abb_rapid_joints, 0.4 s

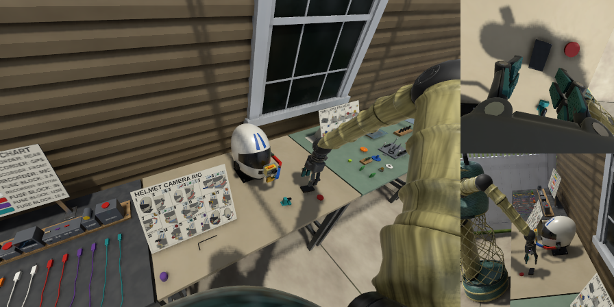R joints 122 46 0 88 -45 -34 -88, 685 -628 920, 0 0 -100, -100 4 0, 62. Torso joints 826. Base. Head -15 40. Camera 133 -23 1684, 74 -19 -64, -26 -97 0
MoveAbsJ [122.3,45.6,0.4,88.4,-44.9,-33.7,-88.5], vmax, fine, tool0;
g_MoveTo 62.0;
Set_torso [825.8];
Set_base [0.0,0.0,0.0];
Set_head [-14.8,40.1];

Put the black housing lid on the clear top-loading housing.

MoveAbsJ [119.8,47.0,1.1,86.5,-44.9,-32.5,-89.8], vmax, fine, tool0;
Set_base [0.1,0.0,0.0];
